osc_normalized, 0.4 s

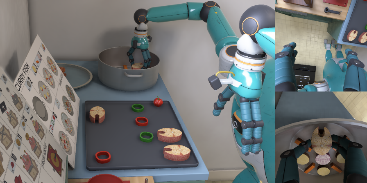R 336 -629 43, -2 -1 -100, -61 79 1, 49, tips 0 -33 145, 12 34 147, -12 34 147. L 376 244 264, 0 0 -100, 0 -100 0, 126, tips 0 75 145, 12 -74 147, -12 -74 147. Base. Camera 776 783 651, -27 -85 -45, -96 26 8

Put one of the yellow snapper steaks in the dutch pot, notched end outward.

[0.000, 0.001, 0.076, 0.000, 0.000, 0.000, 0.12, 0.000, -0.050, 0.002, 0.000, 0.046, 0.003, 0.000, 0.042, 0.001, 0.000, 0.000, 0.000, 0.000, 0.000, 0.000, -1.00, 0.000, 0.000, 0.000, 0.000, 0.000, 0.000, 0.000, 0.000, 0.000, 0.000, 0.000, 0.000]
